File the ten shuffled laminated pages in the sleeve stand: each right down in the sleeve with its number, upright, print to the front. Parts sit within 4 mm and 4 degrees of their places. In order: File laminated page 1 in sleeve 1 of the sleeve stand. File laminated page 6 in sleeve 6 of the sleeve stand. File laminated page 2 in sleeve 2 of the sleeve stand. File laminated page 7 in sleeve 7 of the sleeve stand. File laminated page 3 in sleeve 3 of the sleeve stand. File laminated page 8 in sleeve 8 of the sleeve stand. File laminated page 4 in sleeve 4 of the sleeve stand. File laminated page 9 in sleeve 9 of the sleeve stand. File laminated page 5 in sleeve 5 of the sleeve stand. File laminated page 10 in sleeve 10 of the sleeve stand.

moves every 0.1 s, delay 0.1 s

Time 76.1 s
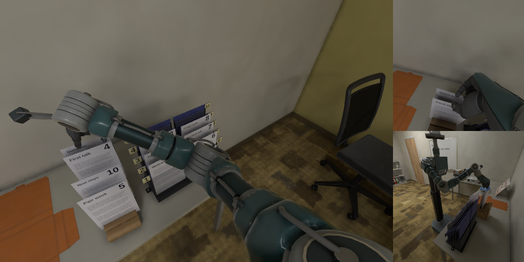C544 R410602346469595492461495592004t515533624i516561625m506544574r490540566l478539559e509595321

R500517499
R500521499500499500500
R500519499
R500516498500500500500
R500513498
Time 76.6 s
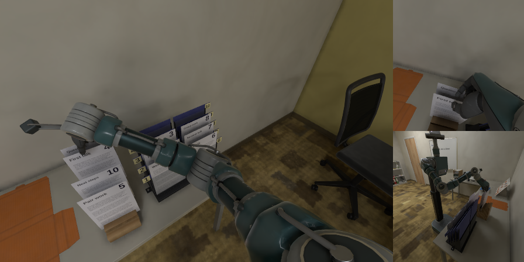C544 R410611346469595491460495592004t515533624i516561625m506544574r490540566l478539559e511598319

R500507498
hold
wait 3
Rt500502500i500498500
Rt499505500i500496500
Ri500495500
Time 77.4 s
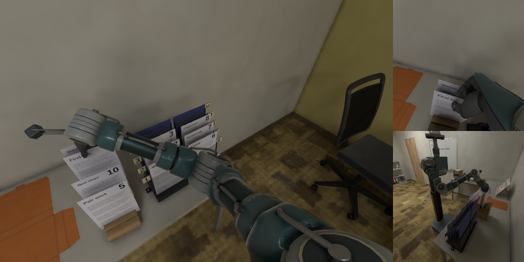C544 R410614346469595492461495592003t515534624i516560625m506544574r490540566l478539559e512600318

Rt500505500i501495500
Rt500504500i500495500
Rt500504500i500495500
Rt500501499i500498499
R500496498t501506498i501494498m500500499r500500499
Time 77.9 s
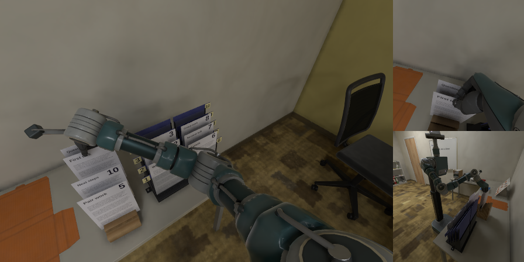C544 R410613346469595492461495592000t515540625i516554626m506544574r490540566l478539559e512600318

R500490499t501510496i502490495m500500497r500500497l501500497
R499481499t502514495i502492496
R499472498t502514495i502491496m500500497r500500497
R499461498t501512496i501489496m500500497r500500497l501501498e491479509
R500452498i501488496m500500497l501501498e489474511
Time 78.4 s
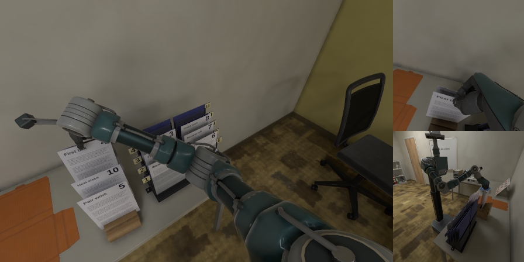C544 R410604346469595492461495592000t515542623i517553625m506544571r490540562l479540556e510597319

R500445499t501510497m500500497r500500497l500500498e487469511
R500442499m500500497l500500498e490459514
R501440499t502511496m500500497r500501497l500500498e497448518
R504441500e502445517
R510446503499500500500m500500497r500501498l500501498e506452513
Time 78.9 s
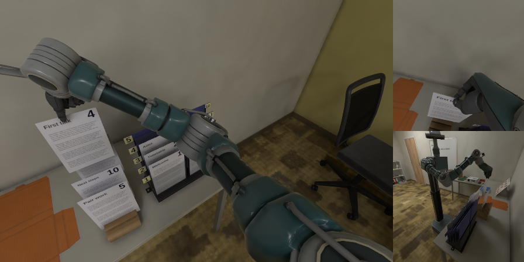C544 R411574346469595492461495592000t514542624i516552626m506544566r490541558l479540553e506577327

R516453506499499501500e509466509
R524465509e513482507
R530476512499499501500m500501499r500501499l500501499e522491508
R537487515499498501500e529501508
R544494518499498502500e537507508
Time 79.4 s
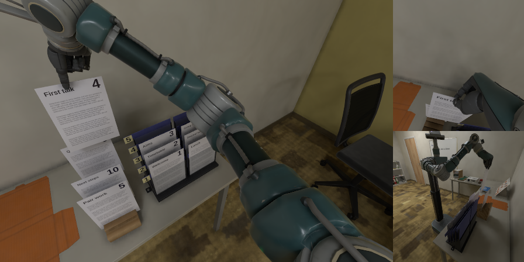C544 R425554353468594490459496591000t515542624i516552626m506545563r490542556l478542551e516561333

R550499521499498502500
R553500522499498501500
R550499521499498501500
R545500518499498501500
R538500515499498501500
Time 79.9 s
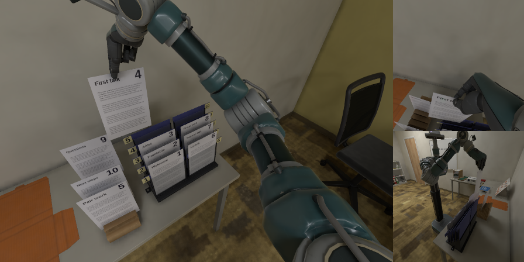C544 R451554365465593486456497590000t515542624i516552626m506545563r490542556l478542551e538566335

R532500513
R524503510500499501500
R517507506
R511510503
R505512501
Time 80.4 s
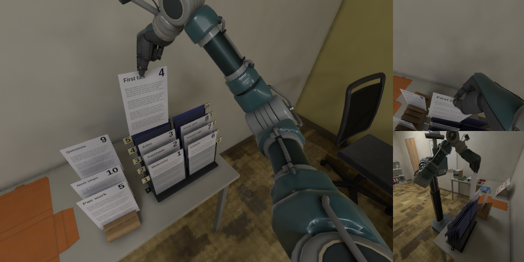C544 R464557371464592485454496589000t515542624i516552626m506545563r490542556l478542551e548570334

R501509499
R500506498
hold
hold
R499499498
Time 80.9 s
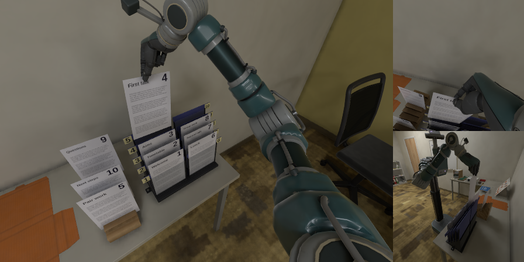C544 R464560371464592485454496589000t515542624i516552626m506545563r490542556l478542551e550572333

hold
hold
Rt503511496r500501499
R500503497500501500500
R500511496500503500500
